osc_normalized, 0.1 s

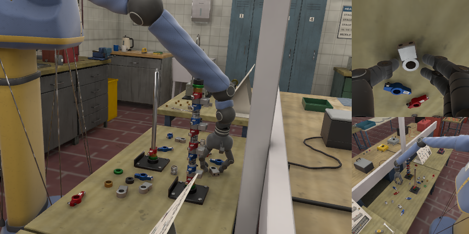R 856 -358 27, -6 24 -97, -100 6 8, 44, tips 0 -34 177, 15 32 178, -15 32 178. Base. Camera 650 -1614 602, 2 96 -28, 100 -1 6

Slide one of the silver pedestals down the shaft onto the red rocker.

[0.000, 0.000, 0.000, 0.000, 0.000, 0.000, 0.50, 0.000, 0.029, 0.000, 0.000, -0.026, -0.002, 0.000, -0.029, -0.001, 0.000, 0.000, 0.000]
